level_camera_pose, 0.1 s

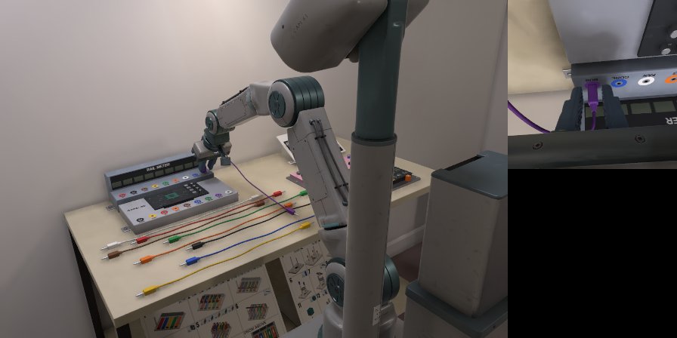R -179 502 1232, -32 81 48, -84 0 -55, 22. Base. Camera 570, -2 39 92, 100 5 0
R455626558468581548416500445022 B500500500

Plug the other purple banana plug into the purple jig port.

R456623557469582547417500445022
